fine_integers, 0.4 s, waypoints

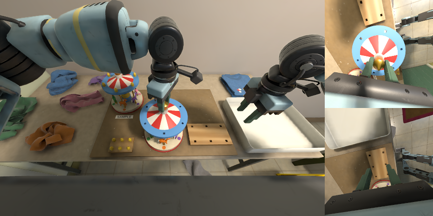R 404 -299 213, 0 0 -100, -100 -1 0, 43. L 427 -6 237, 0 0 -100, -88 47 0, 29. Base. Head 0 51. Camera 177 0 534, 62 0 -78, 0 -100 0
40364,-29923,21318,22324,-22061,-9,4259,42740,-604,23679,16187,-26860,38,2922,0,0,0,-4,8983

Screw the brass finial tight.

40338,-29893,21348,22323,-22061,-5,4259,42713,-601,23668,12108,-28929,21,1627,2,1,1,-5,8976
